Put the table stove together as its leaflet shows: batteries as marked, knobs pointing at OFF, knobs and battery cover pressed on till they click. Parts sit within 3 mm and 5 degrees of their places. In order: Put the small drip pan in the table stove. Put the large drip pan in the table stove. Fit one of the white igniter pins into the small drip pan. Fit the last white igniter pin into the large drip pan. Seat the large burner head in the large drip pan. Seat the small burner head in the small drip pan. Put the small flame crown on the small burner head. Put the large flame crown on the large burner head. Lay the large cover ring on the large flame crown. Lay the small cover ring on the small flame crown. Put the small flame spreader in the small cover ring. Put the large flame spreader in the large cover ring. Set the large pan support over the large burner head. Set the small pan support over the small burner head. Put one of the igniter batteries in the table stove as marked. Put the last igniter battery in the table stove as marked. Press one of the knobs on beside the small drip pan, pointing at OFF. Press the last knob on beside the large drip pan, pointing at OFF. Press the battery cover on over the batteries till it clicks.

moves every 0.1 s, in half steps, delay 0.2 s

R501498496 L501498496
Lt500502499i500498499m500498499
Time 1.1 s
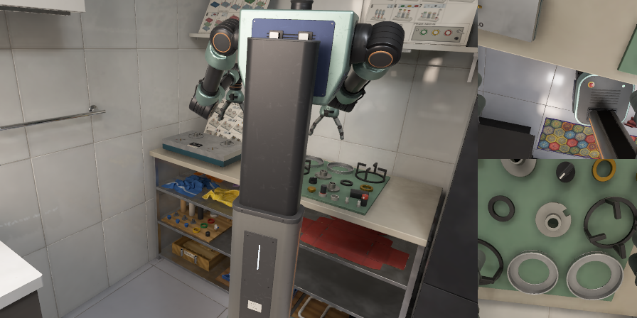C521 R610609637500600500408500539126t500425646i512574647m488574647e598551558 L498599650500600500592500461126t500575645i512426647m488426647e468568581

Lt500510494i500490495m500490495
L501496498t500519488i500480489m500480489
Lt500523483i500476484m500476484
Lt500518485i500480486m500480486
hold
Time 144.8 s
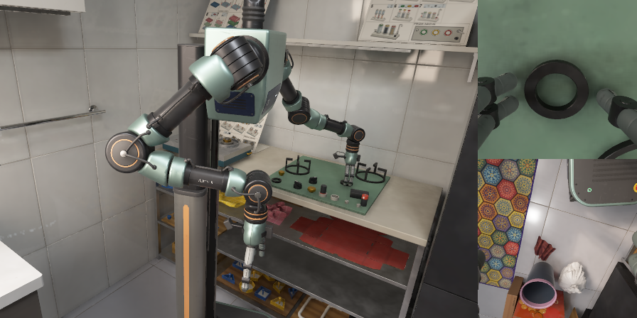C521 R515647433500600500527500596126t500425646i512574647m488574647e438570437 L639662623500600499522502598068t500543646i512458646m488458646e567574605

L497506498500500500500t500491500i500512500m500512500
Lt500488500i500512500m500512500
Lt500499500i500501500m500501500
Lt500492499i500505499m500505499
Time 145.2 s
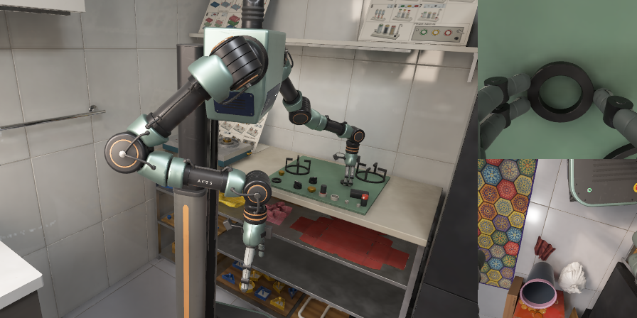C521 R515647433500600500527500596126t500425646i512574647m488574647e438570437 L639662623500600499522501598055t500540646i512469647m488469647e568574604

Lt500485497i500511497m500511497
Lt500479496i500515496m500515496
hold
Lt500479495i500516496m500516496
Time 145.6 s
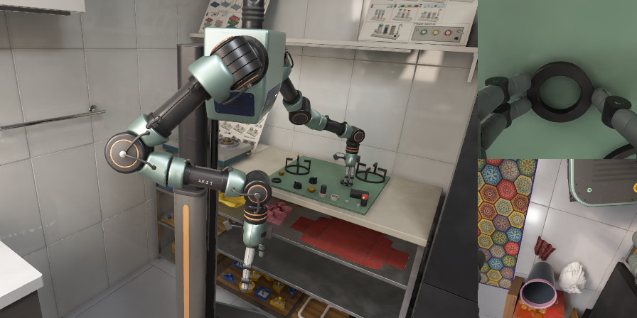C521 R515647433500600500527500596126t500425646i512574647m488574647e438570437 L639662623500600499522501598053t500539645i512469647m488469647e568574604

hold
Lt500479496
hold
hold
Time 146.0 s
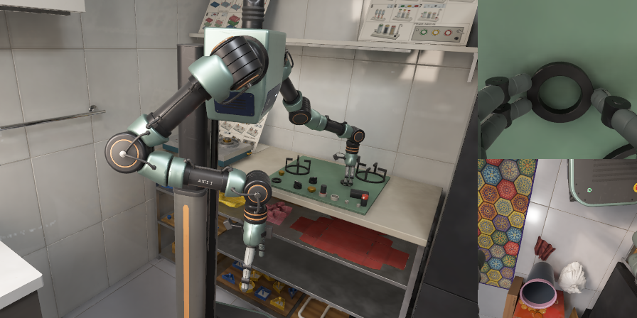C521 R515647433500600500527500596126t500425646i512574647m488574647e438570437 L639662623500600499522501598052t500539645i512470646m488470646e568574604

L497500500
L497494500
L496486502
L494476508
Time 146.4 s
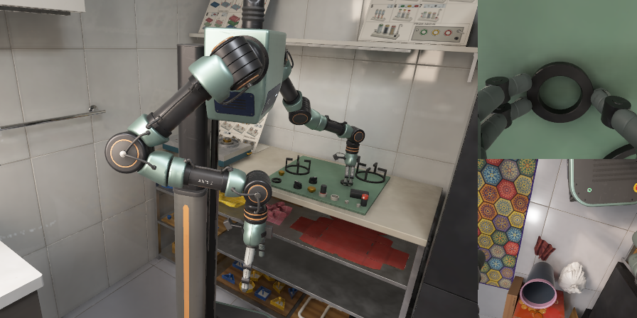C521 R515647433500600500527500596126t500425646i512574647m488574647e438570437 L639662623500600499522501598052t500539645i512470646m488470646e568575604

L484460525500498500500
L470448547500496500500
L459444569500496500500
L451450579500496500500
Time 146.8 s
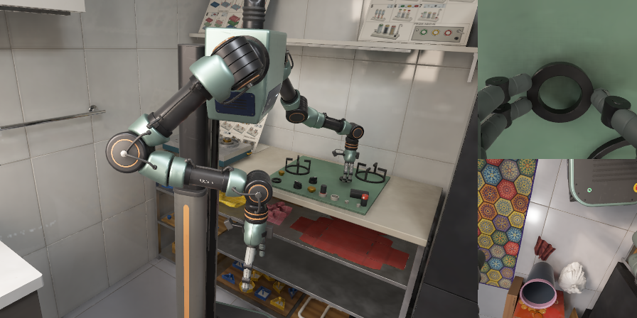C521 R515647433500600500527500596126t500425646i512574647m488574647e438570437 L637657627500600499521501598052t500539645i512470646m488470646e565574607

L449456585500494500500
L448456586500494500500
L451456583500494500500
L451454583
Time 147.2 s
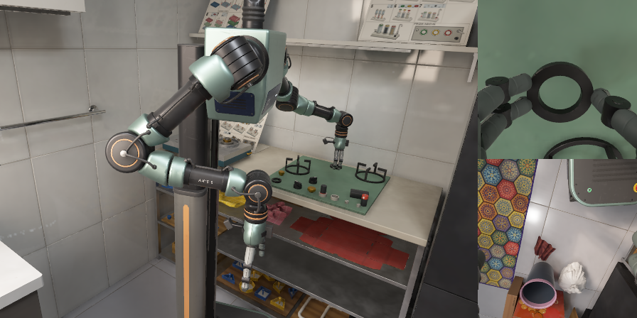C521 R515647433500600500527500596126t500425646i512574647m488574647e438570437 L628647643500600499517501598052t500539645i512470646m488470646e556565622

L448454586500494500500
L447456585500494500500
L450458580500494500500
L456460572502496501500
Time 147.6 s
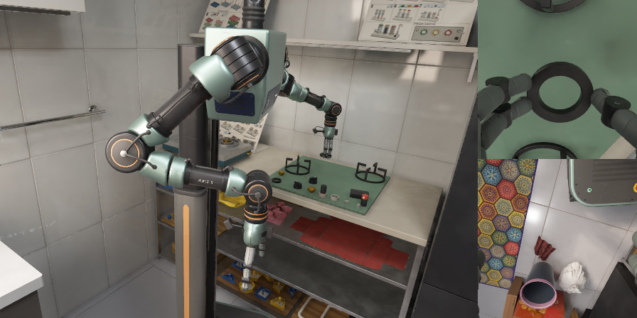C521 R515647433500600500527500596126t500425646i512574647m488574647e438570437 L618639661500600499514501599052t500539645i512470646m488470646e550551633

L468468553
L476478535502498501500
L488488516
hold
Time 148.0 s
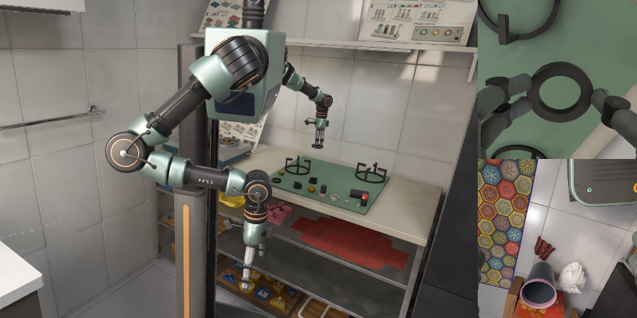C521 R515647433500600500527500596126t500425646i512574647m488574647e438570437 L610632674500600500511500599052t500539645i512470646m488470646e549539637

hold
L500496497501500498500
hold
hold
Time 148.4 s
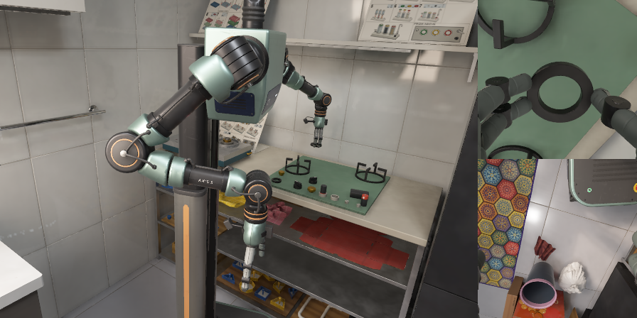C521 R515647433500600500527500596126t500425646i512574647m488574647e438570437 L609631676499600500511500599052t500539645i512470646m488470646e549537638

L497498498 B499500501
B494503507
B484508519
B472513533
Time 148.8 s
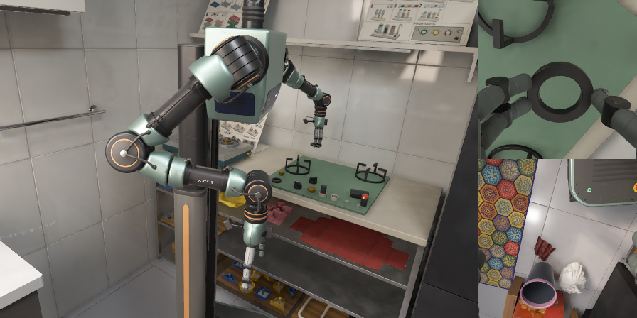C521 R515647433500600500527500596126t500425646i512574647m488574647e438570437 L609631676500600500511500599052t500539645i512470646m488470646e549536638

L491500506498500499500 B461517545
B451521557
B445524565
B439526572
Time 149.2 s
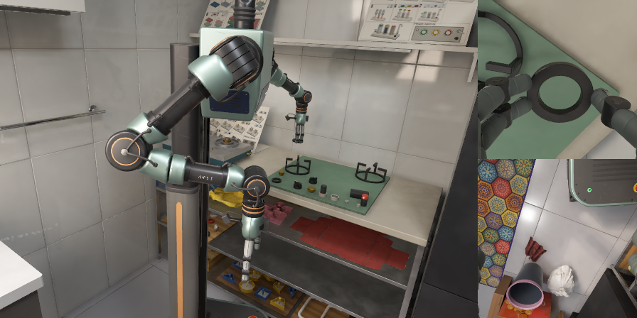C521 R513647444500600500516500599126t500425646i512574647m488574647e435570439 L581632695500600500500500600052t500539645i512470646m488470646e529536649

B437526574
B437526575
B440524572
B445522565
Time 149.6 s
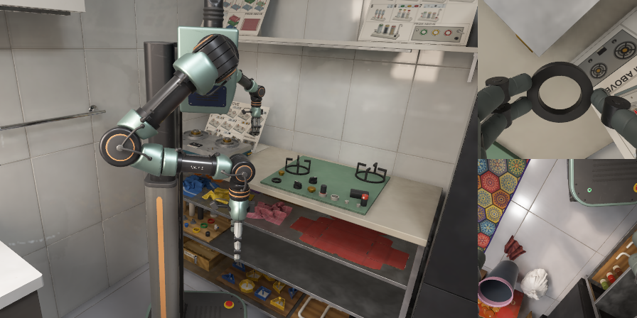C521 R503647465500600500496500600126t500425646i512574647m488574647e429570444 L520632724500600500480500598052t500539645i512470646m488470646e481536668

B452520557
B463517545
B474512532
B486507517
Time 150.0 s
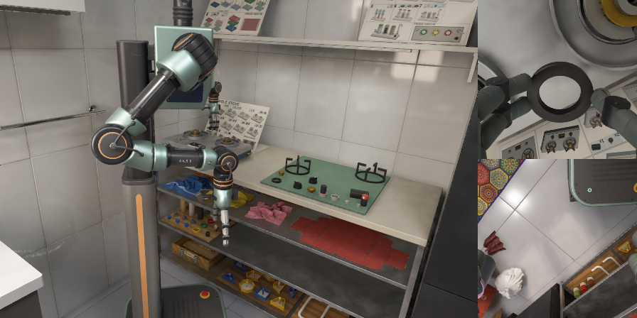C521 R491647480501600500478500598126t500425646i512574647m488574647e423570447 L461632739501600500463500593052t500539645i512470646m488470646e431536677

hold
hold
hold
hold
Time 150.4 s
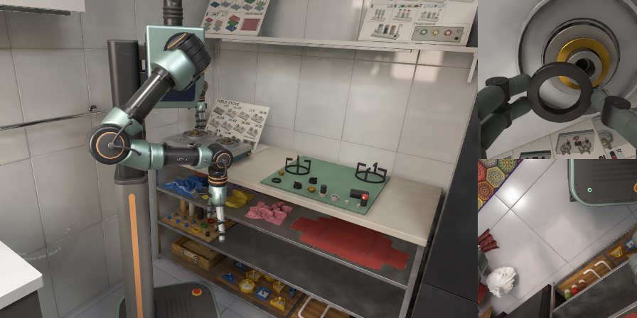C521 R489647484501600500474500597126t500425646i512574647m488574647e421570448 L447631741500600500459500591052t500539645i512470646m488470646e415536678

hold
hold
hold
hold
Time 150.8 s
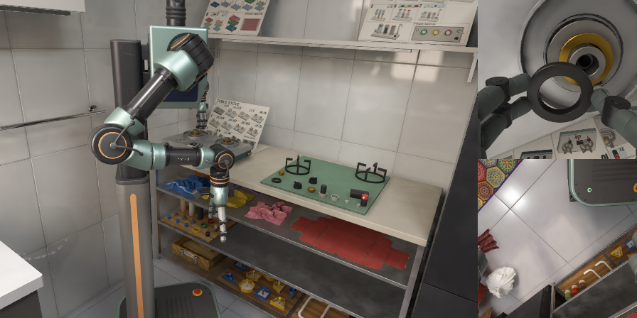C521 R489647484500600500474500597126t500425646i512574647m488574647e421570448 L448632741500600500459500591052t500539645i512470646m488470646e415537678

hold
L493496502
L481498508
L471502516500498500500
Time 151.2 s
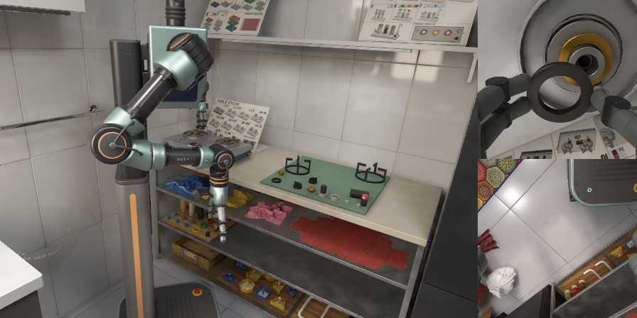C521 R489647484500600500474500597126t500425646i512574647m488574647e421570448 L448631741500600500459500591052t500539645i512470646m488470646e415537678

L467504518
L475510514
L485512506
L496508499
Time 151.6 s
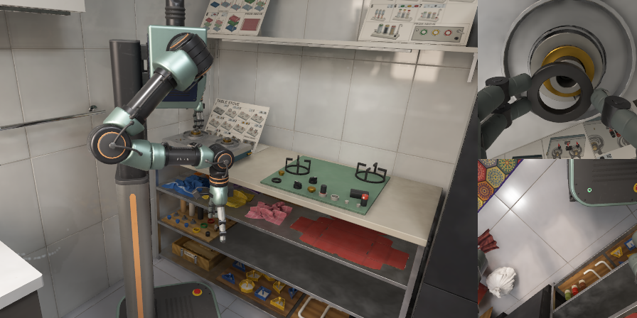C521 R489647484500600500474500597126t500425646i512574647m488574647e421570448 L442633744500600500458500591052t500539645i512470646m488470646e416540677

hold
hold
L497498498
L495500496
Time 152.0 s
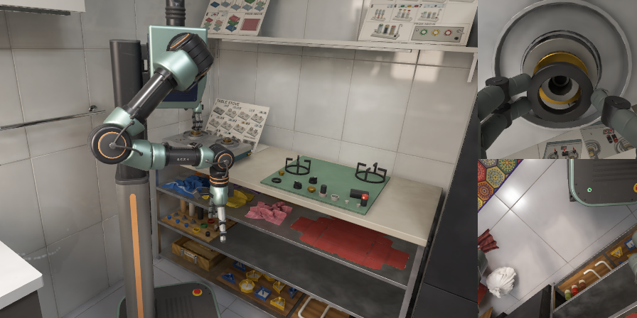C521 R489647484500600500474500597126t500425646i512574647m488574647e421570448 L441634745500600500458500591052t500539645i512470646m488470646e417543676

L495502496
L497502498
hold
hold
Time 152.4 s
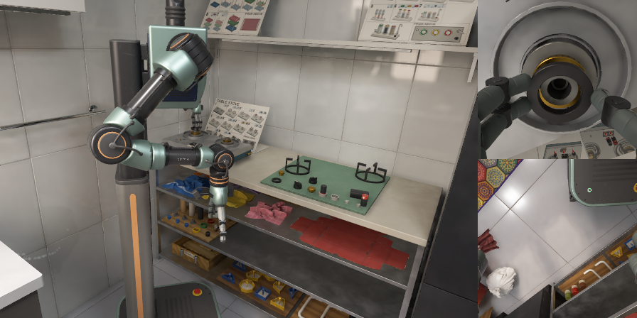C521 R489647484500600500474500597126t500425646i512574647m488574647e421570448 L440635745500600500458500591052t500539645i512470646m488470646e417544676

L500496497
hold
hold
hold
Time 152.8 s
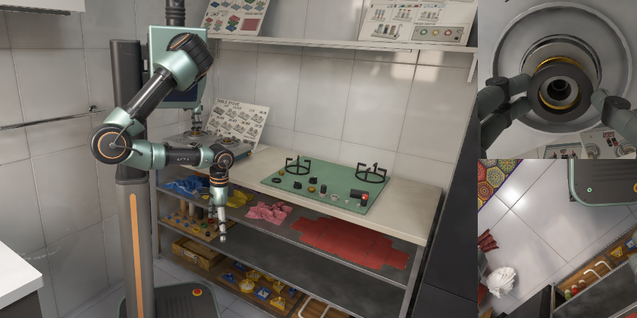C521 R489647484500600500474500597126t500425646i512574647m488574647e421570448 L440635745500600500458500591052t500539645i512470646m488470646e417544676

L501498498
L502500497
L501504496
L500506497
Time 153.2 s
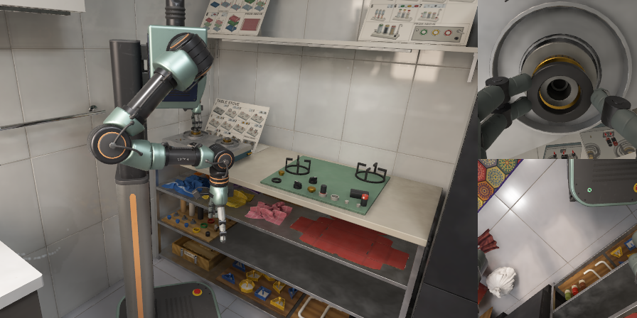C521 R489647484500600500474500597126t500425646i512574647m488574647e421570448 L440636745500600500458500591052t500539645i512470646m488470646e417544676

L500506497
L501506498
L500508497
L501506498
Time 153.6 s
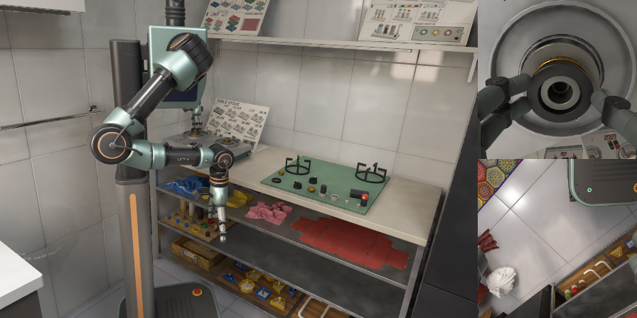C521 R489647484500600500474500597126t500425646i512574647m488574647e421570448 L440637745500600500458500591052t500539645i512470646m488470646e418546675

L500502497
hold
L500498497
hold
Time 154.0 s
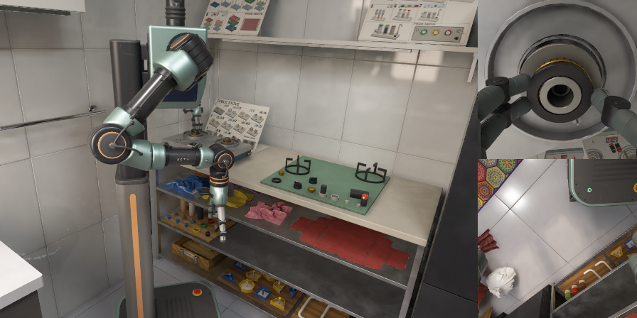C521 R489647484500600500474500597126t500425646i512574647m488574647e421570448 L440639745500600500458500591052t500539645i512470646m488470646e419548675

hold
Lt500484498i500512498m500512498
Lt500495499i500504499m500504499
Lt500501500i500499500m500499500
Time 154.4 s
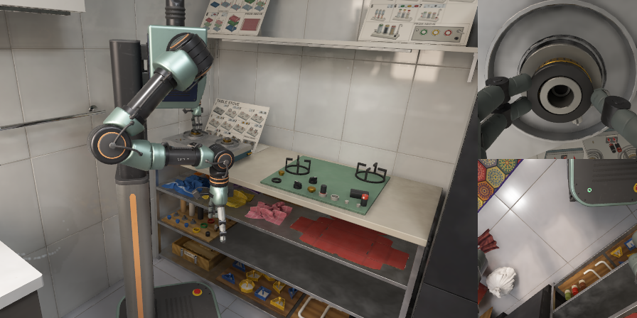C521 R489647484500600500474500597126t500425646i512574647m488574647e421570448 L440639745500600500458500591052t500539645i512470646m488470646e419548675

Lt500502500i500498500m500498500
Lt500503500i500497500m500497500
Lt500504500i500496500m500496500
Lt500508500i500488500m500488500
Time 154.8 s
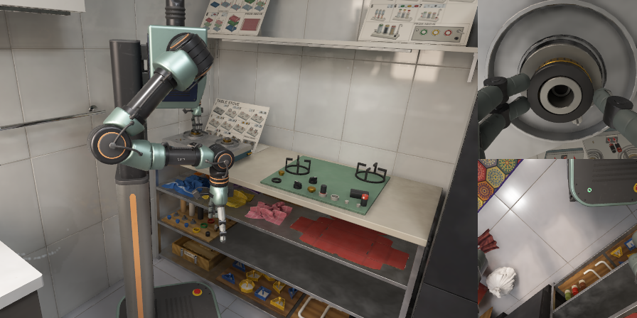C521 R489647484500600500474500597126t500425646i512574647m488574647e421570448 L440639744500600500458500591056t500541645i512468646m488468646e419548675

Lt500505500m500490500
L498496499t500501500i500492500
Lt500498500m500497500
L500494500
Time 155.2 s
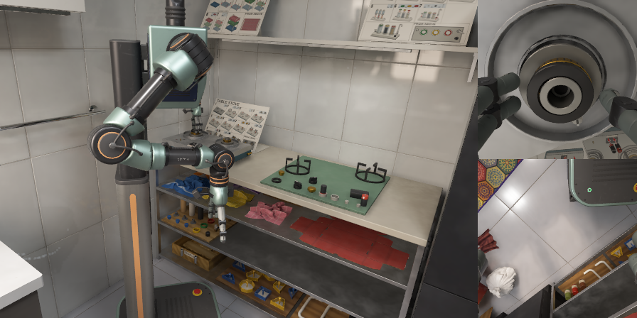C521 R489647484500600500474500597126t500425646i512574647m488574647e421570448 L440639745500600500458500591072t500547645i512458646m488458646e419548675

L501480498
L505464496
L526458485
L551462468500498500500
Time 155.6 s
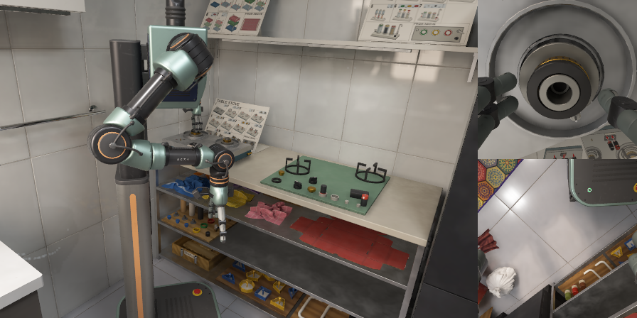C521 R489647484500600500474500597126t500425646i512574647m488574647e421570448 L440637745500600500458500591072t500546645i512457646m488457646e418547675

L577478447
L590492430
L593498422
L590498420
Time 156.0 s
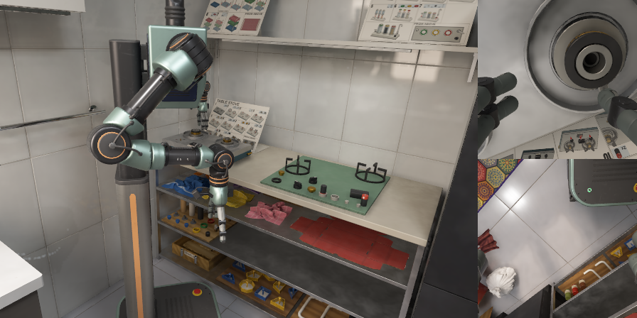C521 R489647484500600500474500597126t500425646i512574647m488574647e421570448 L452631737499600501458499591072t500545645i512457646m488456646e415534678

L588498416498498499500
L586500412
L584500411
L584500411
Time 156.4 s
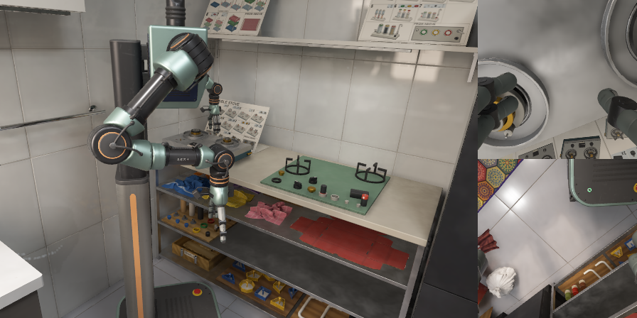C521 R489647484500600500474500597126t500425646i512574647m488574647e421570448 L468631723499600500457499590072t500545645i512457646m488456646e416532679

L584500411
L581500411
L582502407
L578504409500498500500
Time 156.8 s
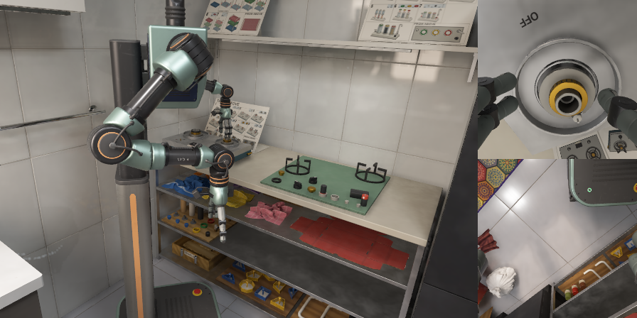C521 R489647484500600500474500597126t500425646i512574647m488574647e421570448 L487632703499600500457500590072t500545645i512456646m488456646e417548674

L578510409
L579516407
L575522409
L573526409
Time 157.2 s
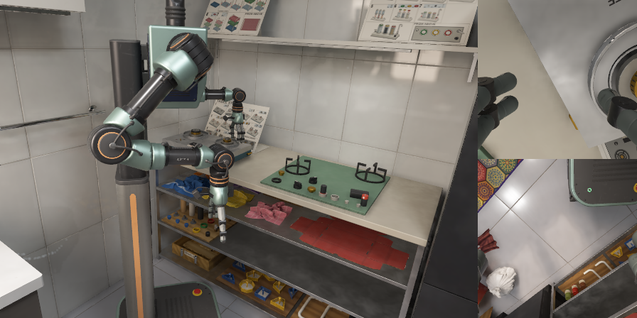C521 R489647484500600500474500597126t500425646i512574647m488574647e421570448 L504634684500600500456500590072t500545645i512456646m488456646e426570663

L573528409501498498500
L575528406
L574526408
L571526411
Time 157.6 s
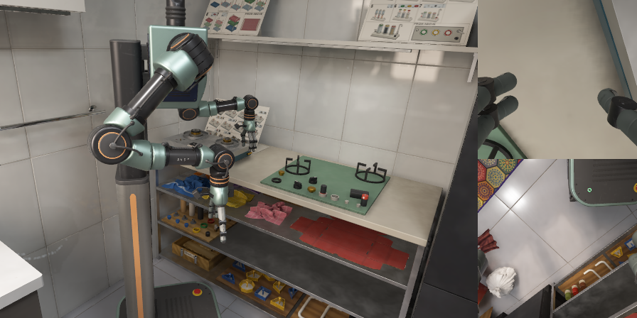C521 R489647484500600500474500597126t500425646i512574647m488574647e421570448 L519639666500600500455500589072t500545645i512456646m488456646e442586645

L573526409
L570526410
L571526408500498500500
L571528408
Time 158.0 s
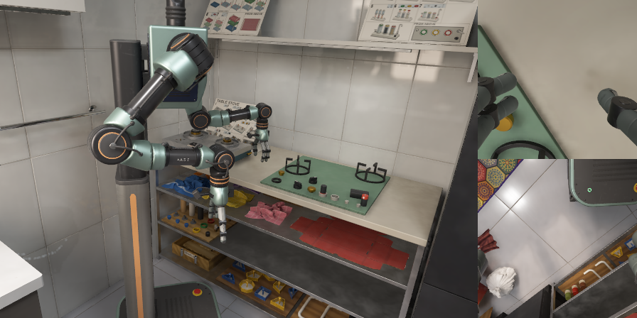C521 R490647484500600500474500597126t500425646i512574647m488574647e421570448 L533644649500600500455500589072t500545645i512456646m488456646e457592626

L569530411
L560532420
L542530444
L524526465
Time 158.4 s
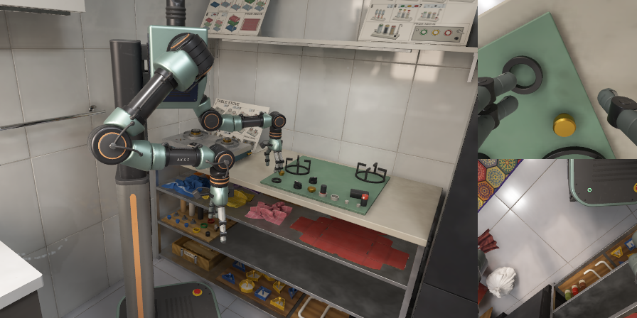C521 R490647484500600500474500597126t500425646i512574647m488574647e421570448 L549651628499600500454499589072t500545645i512456646m488456646e471590610

L508516486
hold
hold
hold
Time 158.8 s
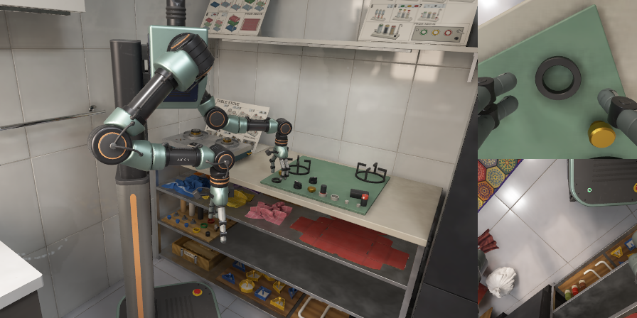C521 R490647484500600500474500597126t500425646i512574647m488574647e421570448 L554656622499600500454499589072t500545645i512456646m488456646e477587605

hold
hold
L499498502
L498500503
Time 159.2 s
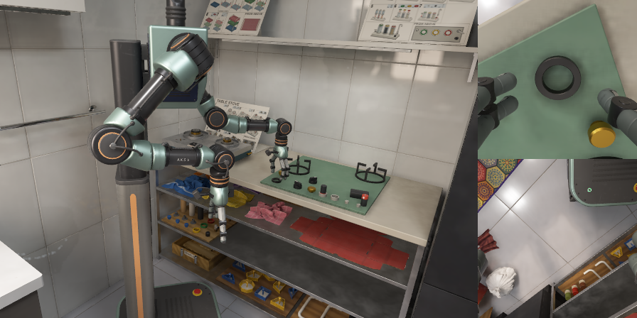C521 R490647484500600500474500597126t500425646i512574647m488574647e421570448 L554656622500600500454500589072t500545645i512456646m488456646e477587605

hold
L499498502
hold
hold
